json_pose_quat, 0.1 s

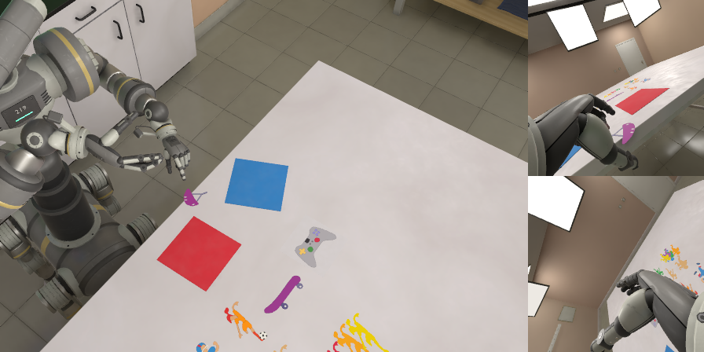R 567 102 582, 23 97 12, 91 -17 -38, 81, tips 13 -10 103, 18 89 104, 3 90 105, -11 90 102, -24 88 86. L 346 283 53, 45 -31 -84, -88 -1 -47, 49, tips 13 1 104, 13 -84 105, 5 -36 62, -8 -34 55, -18 -32 50. Camera 1194 -209 1397, -40 42 -82, 70 72 2
{"right": {"position": [0.567, 0.102, 0.582], "rotation": [0.567, -0.591, -0.303, -0.487], "gripper": 0.081, "thumb": [0.013, -0.010, 0.103], "index": [0.018, 0.089, 0.104], "middle": [0.003, 0.090, 0.105], "ring": [-0.011, 0.090, 0.102], "little": [-0.024, 0.088, 0.086]}, "left": {"position": [0.346, 0.283, 0.053], "rotation": [0.060, -0.652, 0.703, -0.279], "gripper": 0.049, "thumb": [0.013, 0.001, 0.104], "index": [0.013, -0.084, 0.105], "middle": [0.005, -0.036, 0.062], "ring": [-0.008, -0.034, 0.055], "little": [-0.018, -0.032, 0.050]}}

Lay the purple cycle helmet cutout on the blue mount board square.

{"right": {"position": [0.568, 0.102, 0.581], "rotation": [0.567, -0.592, -0.303, -0.487]}, "left": {"position": [0.340, 0.285, 0.051], "rotation": [0.099, -0.637, 0.701, -0.305], "gripper": 0.035, "thumb": [0.013, -0.010, 0.104], "index": [0.013, -0.074, 0.105], "middle": [0.006, -0.036, 0.062], "ring": [-0.008, -0.034, 0.056], "little": [-0.017, -0.032, 0.049]}}
